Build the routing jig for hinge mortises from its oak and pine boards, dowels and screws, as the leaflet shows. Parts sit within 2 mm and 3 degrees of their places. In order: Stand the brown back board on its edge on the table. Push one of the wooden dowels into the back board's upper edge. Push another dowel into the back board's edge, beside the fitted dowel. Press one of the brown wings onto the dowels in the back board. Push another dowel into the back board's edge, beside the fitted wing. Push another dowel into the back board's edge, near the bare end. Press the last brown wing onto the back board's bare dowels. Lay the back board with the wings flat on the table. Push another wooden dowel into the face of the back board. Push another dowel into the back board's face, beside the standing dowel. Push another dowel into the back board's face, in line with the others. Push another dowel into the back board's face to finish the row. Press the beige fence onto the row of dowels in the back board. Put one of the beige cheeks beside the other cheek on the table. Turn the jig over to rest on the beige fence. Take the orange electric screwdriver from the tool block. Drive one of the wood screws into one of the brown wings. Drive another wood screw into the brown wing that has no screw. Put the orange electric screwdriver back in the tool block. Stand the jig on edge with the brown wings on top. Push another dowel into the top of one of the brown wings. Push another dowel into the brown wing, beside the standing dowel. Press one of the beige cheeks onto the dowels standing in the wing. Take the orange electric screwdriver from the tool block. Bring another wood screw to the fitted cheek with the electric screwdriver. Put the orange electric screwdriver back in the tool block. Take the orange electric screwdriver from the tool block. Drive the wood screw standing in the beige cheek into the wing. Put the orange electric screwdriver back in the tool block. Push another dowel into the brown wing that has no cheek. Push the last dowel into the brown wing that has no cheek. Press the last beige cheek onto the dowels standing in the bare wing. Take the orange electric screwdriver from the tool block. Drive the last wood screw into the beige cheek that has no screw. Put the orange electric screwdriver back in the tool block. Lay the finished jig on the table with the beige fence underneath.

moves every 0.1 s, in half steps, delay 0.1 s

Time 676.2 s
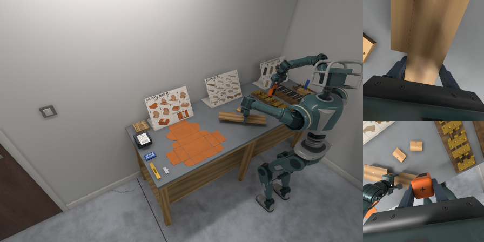C540 R690711609496598521597499524042e765656615 L640786595500600500481500402076e614694534

R423520443500492500500
R441538456500492500500
R467548475500494502500
R486546492
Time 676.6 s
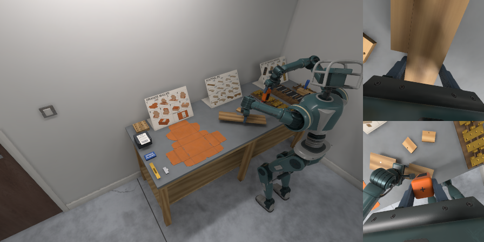C540 R674716596495598520595499530042e748657609 L640786595500600500481500402076e614694534

R498530500500498500500
hold
hold
hold
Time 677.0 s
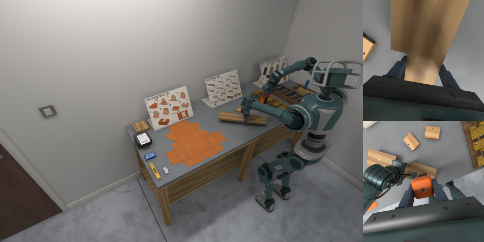C540 R672722595494598520595499531042e746660609 L640786595500600500481500402076e614694534

hold
hold
R498498502
hold
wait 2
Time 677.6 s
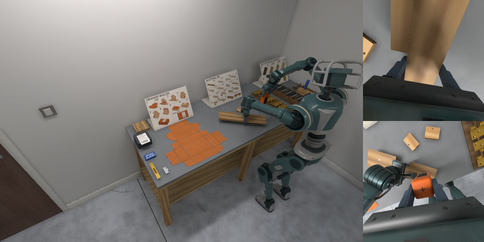C540 R672722595494598520595499531042e746660609 L640786595500600500481500402076e614694534

hold
R491506497
R485514497
R487516498
R494512503
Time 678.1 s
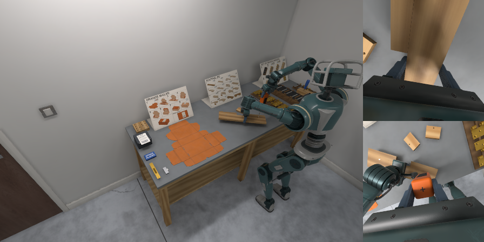C540 R671723595494598520595499531042e744661609 L640786595500600500481500402076e614694534

R499510504
R499508504
R500508502
R500510500
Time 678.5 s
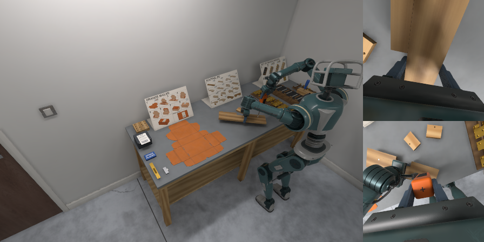C540 R670726595494598520595499531042e743662609 L640786595500600500481500402076e614694534

R500510500
R500510500
hold
hold
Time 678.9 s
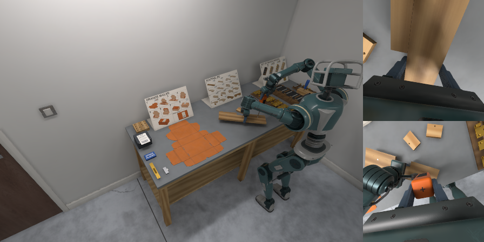C540 R670729595494598520595499531042e743663610 L640786595500600500481500402076e614694534

hold
R500504500
R498510502
R500516502
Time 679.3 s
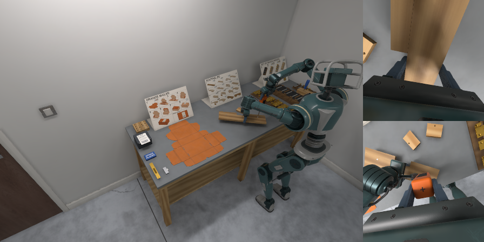C540 R670729595494598520595499531042e743663610 L640786595500600500481500402076e614694534

R500516500
R500518500
R500520500
R500522502
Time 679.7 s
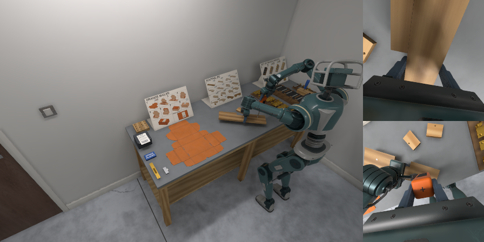C540 R670730595494598521595499532042e742663610 L640786595500600500481500402076e614694535

R500522502
R500524502
hold
R500524502
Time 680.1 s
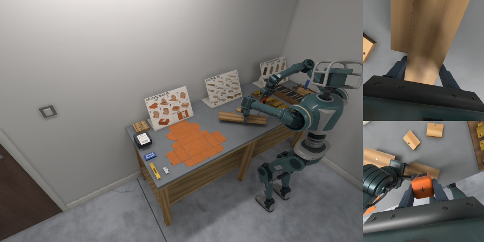C540 R670731595494598521595499532042e742664610 L640786595500600500481500402076e614695535

Re498504500
R498524502
R498524502
R500524502
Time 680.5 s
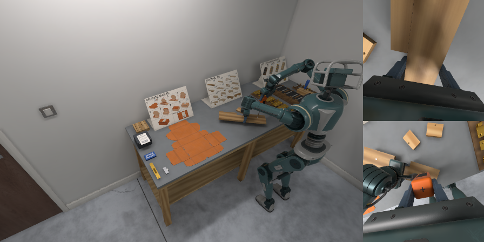C540 R670731595494598521595499532042e742663610 L640786595500600500481500402076e614695535

R500524502
R500524502
R498524502
R498524502
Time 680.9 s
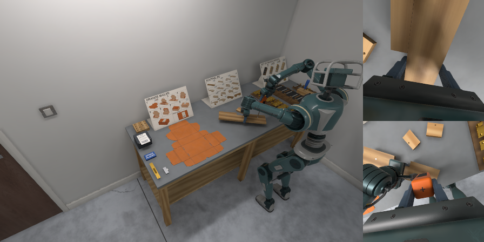C540 R670732595494598521595499532042e742663610 L640786595500600500481500402076e614695535

R500524502
R500526502
hold
hold
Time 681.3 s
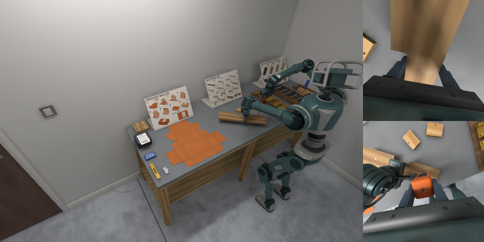C540 R670732595494598521595499532042e742664610 L640786595500600500481500402076e614695534

R500526502
hold
R500526502
R499526504
